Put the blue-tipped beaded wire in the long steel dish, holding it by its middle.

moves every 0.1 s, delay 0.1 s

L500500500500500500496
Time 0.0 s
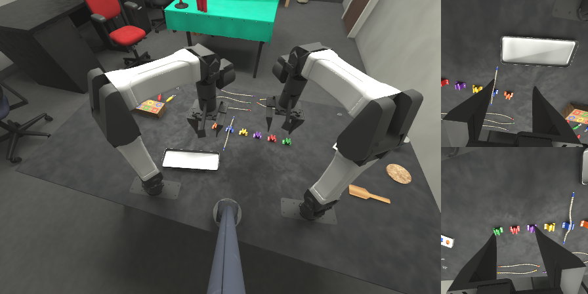C558 R554621334499600499401499514075 L487621332501600498402501517075

L506503506502500500500
L515507516505500499491
L527514530509501498500
L539523545514501497491
L548531554519502496500
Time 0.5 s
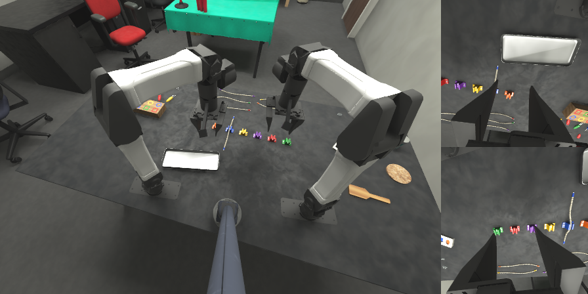C558 R554621334499600499401499514075 L489622334500600500402500518053

L552537557522502495490
L551542555524502495500
L548546552525502494493
L541549546524501494500
L531553537521500495500
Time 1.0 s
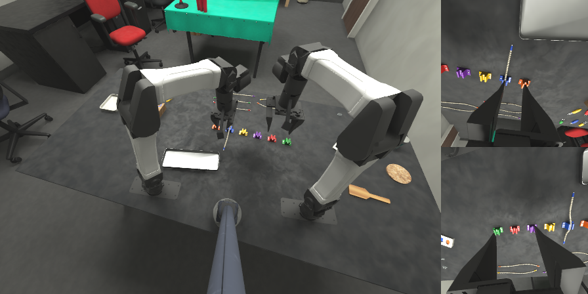C558 R554621334499600499401499514075 L505636350506597522402501521036

L521551528516500497500
L515545522
L511532517
L509521513
hold
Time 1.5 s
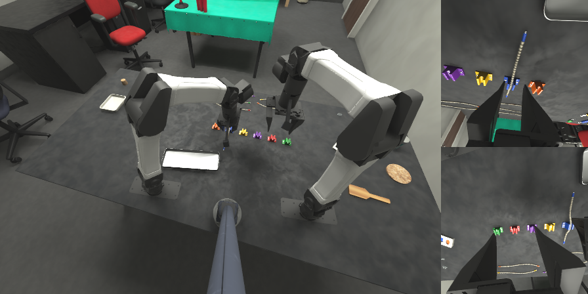C558 R554621334499600499401499514075 L509649356509594533402501521036

hold
L501512503
L497519503501501501500
L495528504502502500500
L493534504
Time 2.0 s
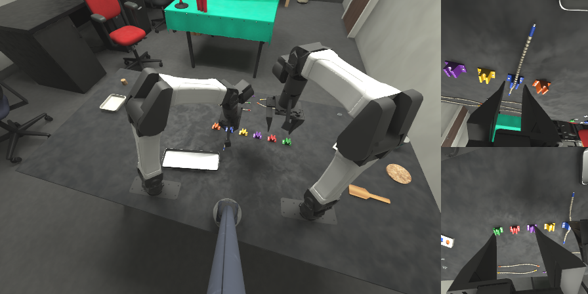C558 R554621334499600499401499514075 L510650358511593536402503521036

L494535505502503500500
L498528506
L501522508
L501517507
hold
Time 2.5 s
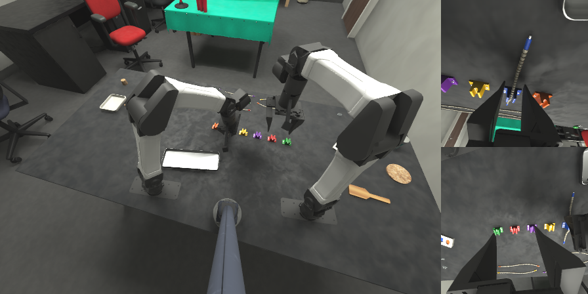C558 R554621334499600499401499514075 L509658358512592537403504523036

hold
L496511502499500501464
hold
hold
hold
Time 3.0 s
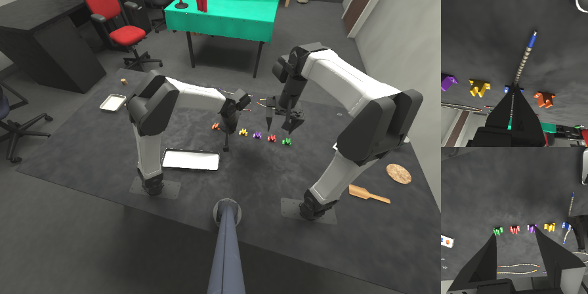C558 R554621334499600499401499514075 L509658359513592538403504523004

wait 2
L496501499
L496489499498502502500
L496471498497505504500
L496454497495510506500
L499439498494516507500
L497433497494521509500
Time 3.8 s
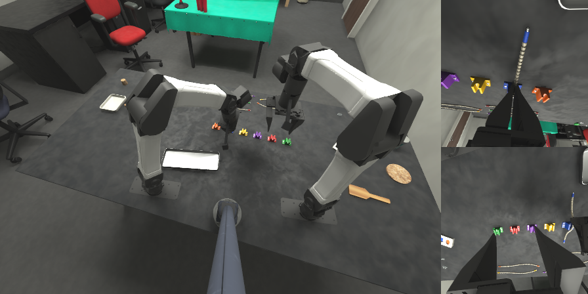C558 R554621334499600499401499514075 L510650360512593536404502527004

L491438492492525511500
L484446487490528514500
L477456480488529517500
L471466475487530518500
L464478470486531518500
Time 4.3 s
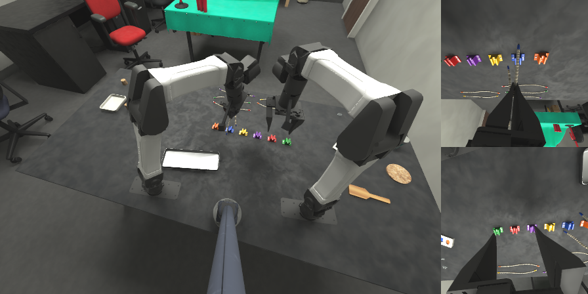C558 R554621334499600499401499514075 L510627360514594531414496551004

L459486465486531517500
L457491463487532515500
L457492462488532512500
L455492461490532509500
L454492460491533507500
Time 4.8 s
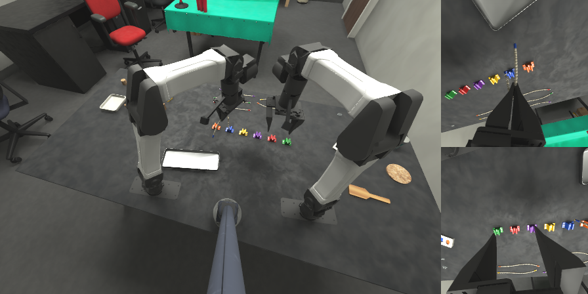C558 R554621334499600499401499514075 L498625350505599515435491575004

L457493460491533505500
L459495461491533504500
L461496461491534503500
L461497461491534503500
L460497461492533502500
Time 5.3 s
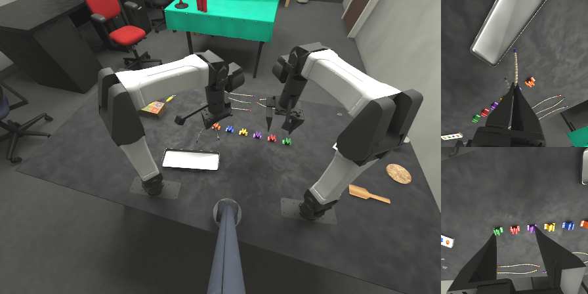C558 R554621334499600499401499514075 L483624338502600506463495593004

L460497461493533501500
L461499462495531501500
L464502464496528501500
L471506470497523500500
L478511477498518500500
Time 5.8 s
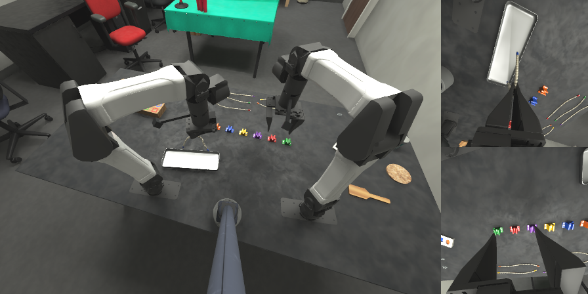C558 R554621334499600499401499514075 L471624328502600502490499599004

L486510485498513500500
L493508491
hold
hold
hold
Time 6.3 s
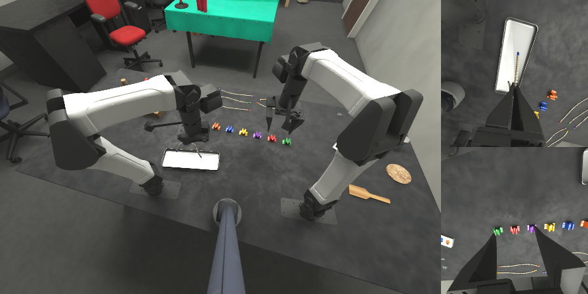C558 R554621334499600499401499514075 L466626324500600500501500600004

hold
hold
hold
hold
hold
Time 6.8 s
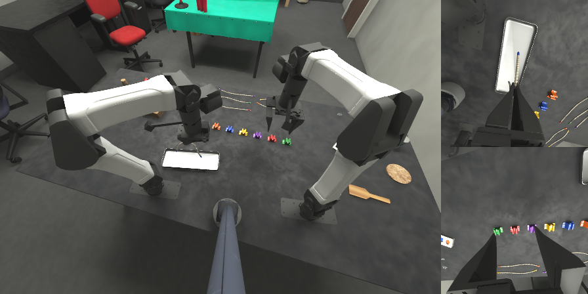C558 R554621334499600499401499514075 L466626324500600500501500600004

hold
hold
hold
hold
hold
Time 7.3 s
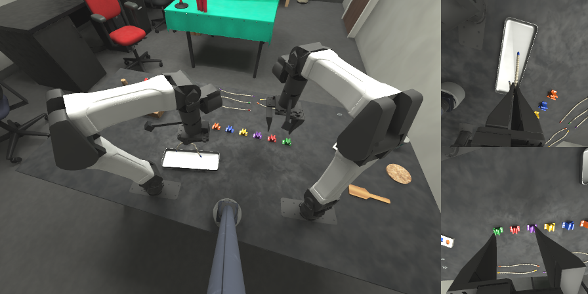C558 R554621334499600499401499514075 L466626324500600500501500600004

hold
hold
hold
hold
hold
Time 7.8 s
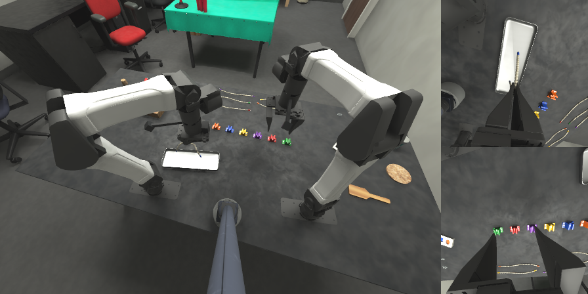C558 R554621334499600499401499514075 L466626324500600500501500600004

hold
hold
hold
hold
hold
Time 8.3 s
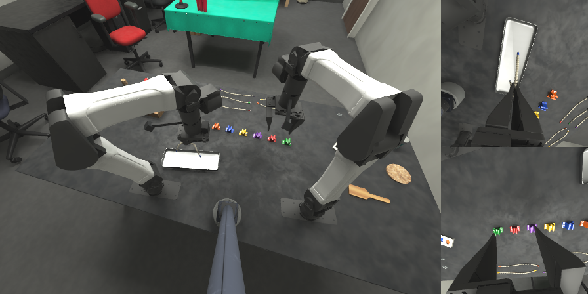C558 R554621334499600499401499514075 L466626324500600500501500600004

hold
hold
hold
hold
hold
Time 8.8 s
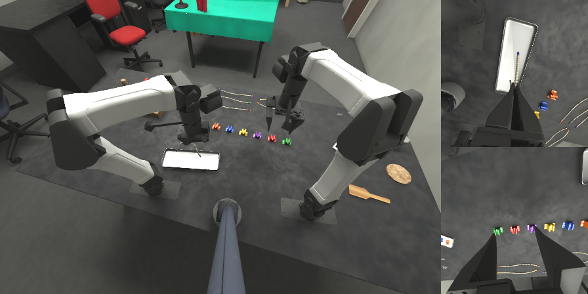C558 R554621334499600499401499514075 L466626324500600500501500600004

hold
hold
hold
hold
L500513497
